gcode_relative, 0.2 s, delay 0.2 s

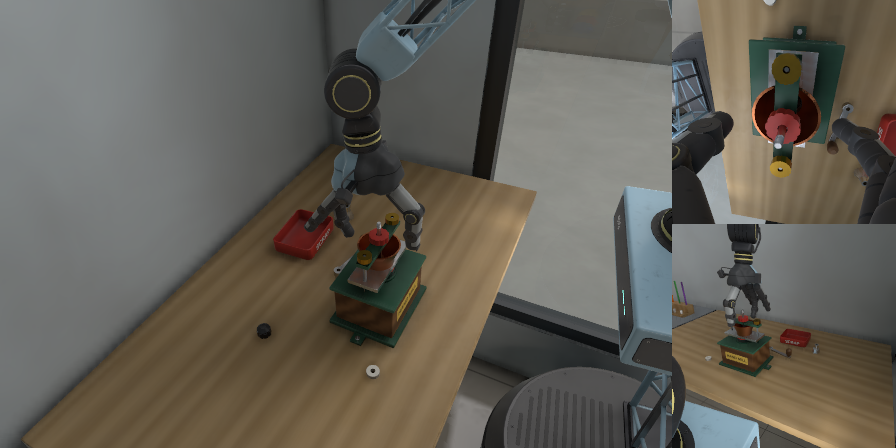R 575 126 195, -13 2 -99, 98 -12 -14, 104, tips 0 -65 176, 30 124 157, 0 62 178, -30 124 157. Camera 366 763 767, 32 -70 -63, -93 -37 -6

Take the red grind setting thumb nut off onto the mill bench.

G91 G1 X0.4 Y-0.1 Z-1.3 A-0.4 B-1.9 C0.0 S94.3
M100 (middle) 0.0 -1.0 0.0
